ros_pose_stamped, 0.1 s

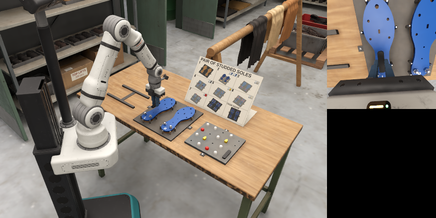R 409 270 73, 1 1 -100, 64 -77 0, 17. Base. Camera 228 -1059 1022, 14 79 -59, 99 -17 0
pose: {position: {x: 0.4093, y: 0.2700, z: 0.0725}, orientation: {x: -0.940, y: -0.341, z: -0.004, w: 0.001}}
gripper: {position: 0.0168}
base: {forward: 0.0000, left: 0.0000, turn_left: 0.000}

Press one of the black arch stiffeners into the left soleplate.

pose: {position: {x: 0.4092, y: 0.2691, z: 0.0583}, orientation: {x: -0.940, y: -0.341, z: -0.004, w: 0.002}}
gripper: {position: 0.0000}
base: {forward: 0.0001, left: 0.0000, turn_left: 0.000}
